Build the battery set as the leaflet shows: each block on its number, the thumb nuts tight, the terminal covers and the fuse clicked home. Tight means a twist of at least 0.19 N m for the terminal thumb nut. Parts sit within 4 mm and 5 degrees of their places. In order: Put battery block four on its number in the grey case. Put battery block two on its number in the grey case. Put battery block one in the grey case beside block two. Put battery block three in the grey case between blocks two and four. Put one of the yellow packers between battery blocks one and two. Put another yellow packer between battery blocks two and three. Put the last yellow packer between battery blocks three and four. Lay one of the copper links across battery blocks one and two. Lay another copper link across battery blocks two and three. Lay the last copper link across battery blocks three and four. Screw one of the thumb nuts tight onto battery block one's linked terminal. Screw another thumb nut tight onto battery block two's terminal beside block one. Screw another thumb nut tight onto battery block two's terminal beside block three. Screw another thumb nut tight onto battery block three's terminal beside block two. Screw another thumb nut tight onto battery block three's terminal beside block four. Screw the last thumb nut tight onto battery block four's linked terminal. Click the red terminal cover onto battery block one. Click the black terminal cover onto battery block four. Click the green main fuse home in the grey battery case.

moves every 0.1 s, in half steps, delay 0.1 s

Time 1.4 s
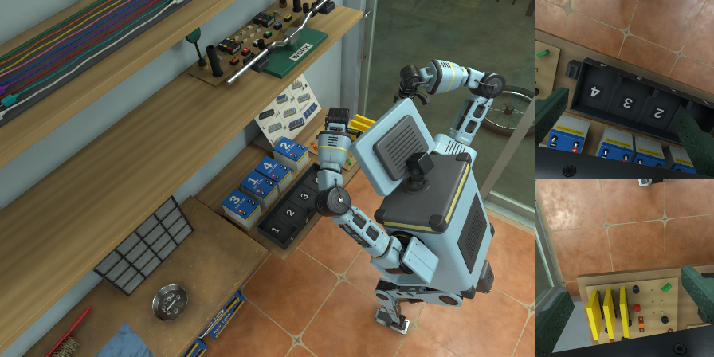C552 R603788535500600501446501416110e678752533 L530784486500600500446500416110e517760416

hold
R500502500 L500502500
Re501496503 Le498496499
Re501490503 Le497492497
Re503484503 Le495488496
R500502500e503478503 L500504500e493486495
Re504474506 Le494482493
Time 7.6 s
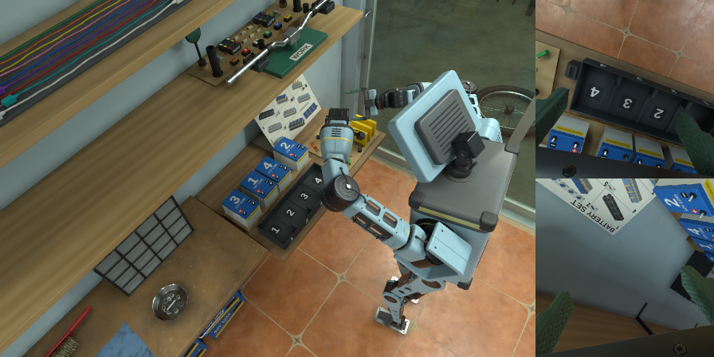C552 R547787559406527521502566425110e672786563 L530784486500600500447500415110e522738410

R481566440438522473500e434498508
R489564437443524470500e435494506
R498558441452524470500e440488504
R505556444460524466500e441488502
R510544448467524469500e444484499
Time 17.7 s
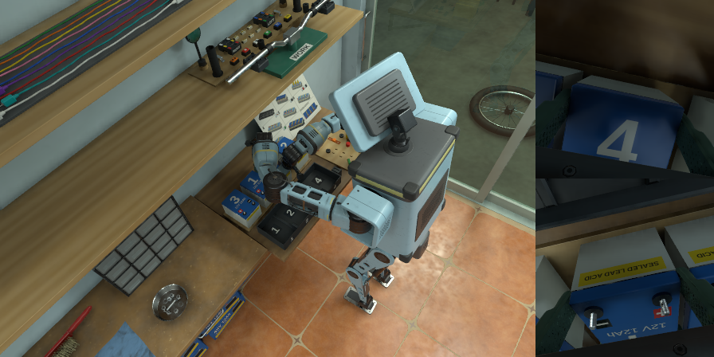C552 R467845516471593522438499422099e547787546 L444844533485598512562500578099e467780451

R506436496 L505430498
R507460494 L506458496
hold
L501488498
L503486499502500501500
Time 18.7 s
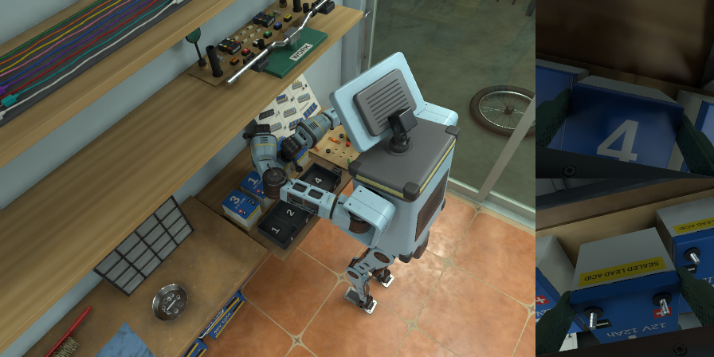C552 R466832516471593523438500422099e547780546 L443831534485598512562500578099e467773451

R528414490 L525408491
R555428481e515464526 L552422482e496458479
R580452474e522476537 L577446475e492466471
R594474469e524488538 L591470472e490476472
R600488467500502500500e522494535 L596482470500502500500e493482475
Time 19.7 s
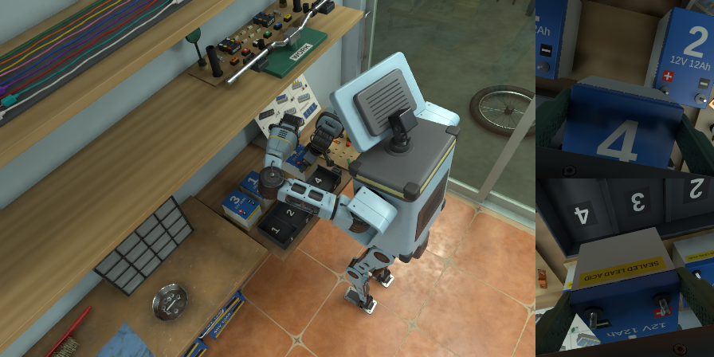C552 R501814505470593523437499422099e555769559 L479814523484598513563500578099e465760442

R581492475e512456503 L580484474500502500500e508482507
R561492482e506470500 L558484480e506486507
R534492490e503488499 L531484487e505490504
R515492495e501494498 L511484494e502492501
Re500496500 Le501492498
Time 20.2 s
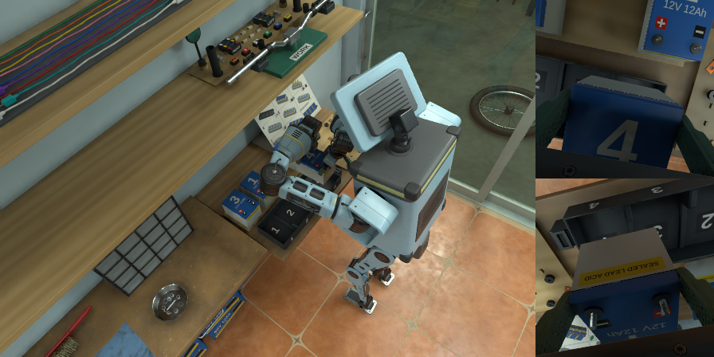C552 R519814499471593523437499422099e558761560 L497814518484598513563500577099e466758444

hold
hold
B500498500
L502482496 B501491500
B502483500
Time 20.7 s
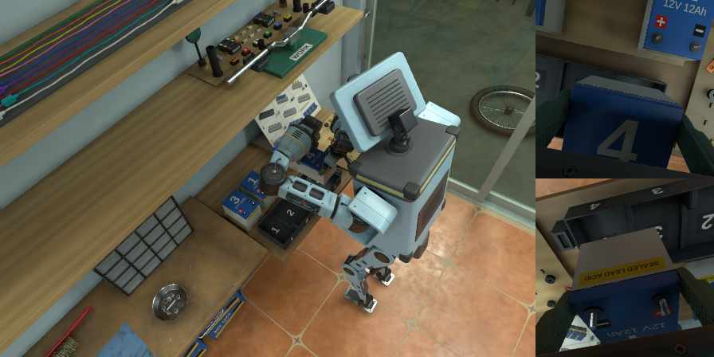C552 R519814499471593523437499423099e558761560 L497814518484598513563500577099e466758444

R507492505500502500500 B502479500
B502480500
B501485500
hold
hold
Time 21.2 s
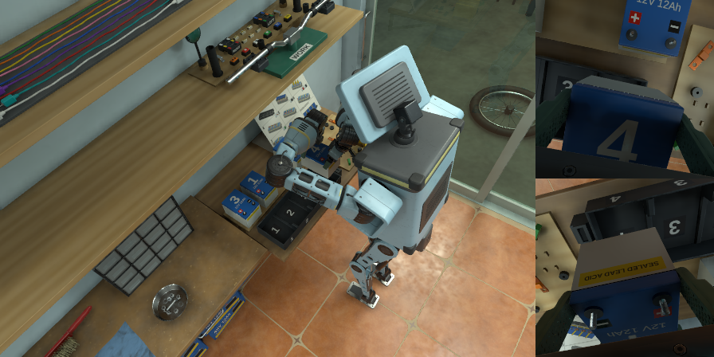C552 R526814508470593523437499423099e563761568 L503814527484598513564500577099e472758452

hold
hold
hold
hold
hold
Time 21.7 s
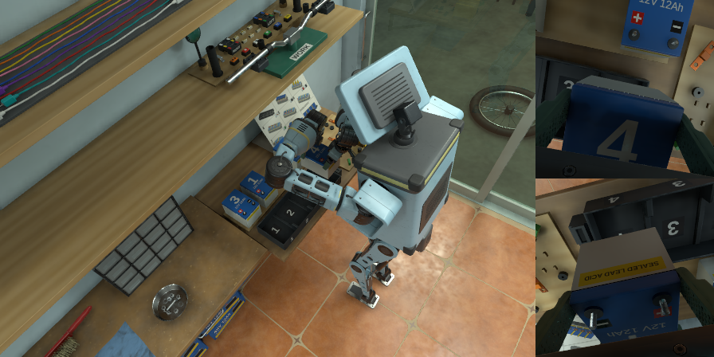C552 R525814507470593523437499423099e563761568 L502814526484598513563500577099e472758452

hold
hold
hold
R504506495 L506504496
R505526493 L505524493
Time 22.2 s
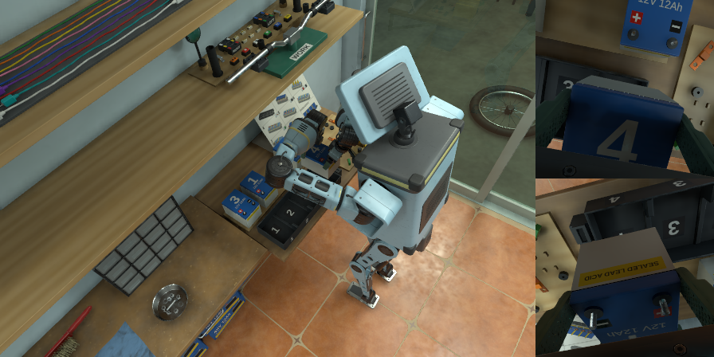C552 R525814507470593523437499423099e563761568 L503814526484598513563500577099e472758452

R503542493 L503542493
R500546494 L500544494500502500500
R502542494500502500500 L502540494
R503530497 L503530497
R503512497 L503510497
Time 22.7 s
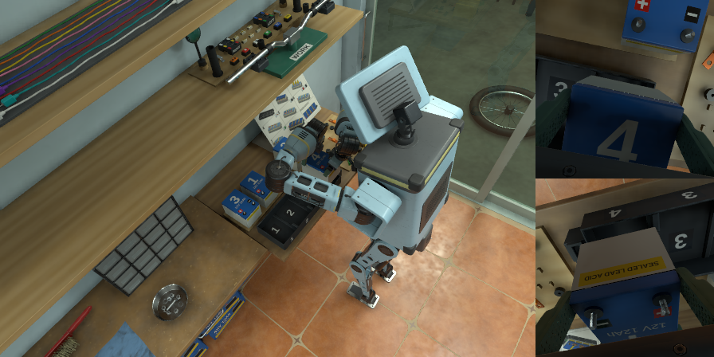C552 R525827506471593523436499423099e561769567 L503827525485598513564500577099e470766453

hold
hold
hold
R503506499 L503504499e499502502
R503524499 L503522499e500512504
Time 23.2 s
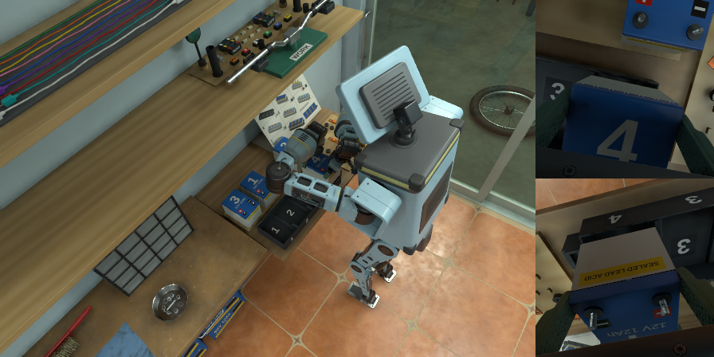C552 R525830506471593523436499423099e561771567 L503830525485598513564500577099e470767453

R503538499 L503536497e500520504
R503536499 L503534497e501518503
R505532498502500501500 L506530496e501518503
R503520497 L504518495e501512503
R503512499 L503508497e501506503
